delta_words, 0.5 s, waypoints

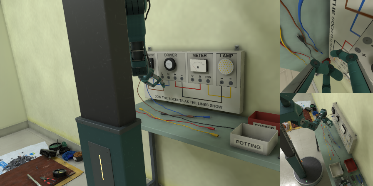R 99 354 1394, 72 70 -4, 70 -71 9, 32, tips 0 30 107, 19 11 152, -19 11 152. Base. Camera 1357, -2 26 96, 100 9 0

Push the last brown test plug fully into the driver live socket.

R right 107 down 100 near 105 tipaway 5 cw 30 tipright 1 open 1t500500501i500500500m499500500 B500500500
